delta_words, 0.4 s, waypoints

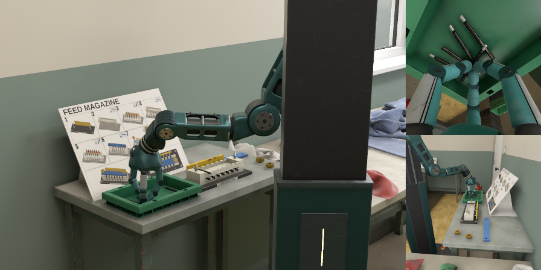R -169 674 1767, -3 100 2, 85 4 -53, 3, tips 0 -12 152, 8 5 150, -8 5 150. Base. Camera 707, 0 27 96, 100 0 0

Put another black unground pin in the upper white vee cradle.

R right 1 up 33 away 2 tipnear 1 cw 1 tipleft 1 close 3t500505497i498498498m503498499 B500500500
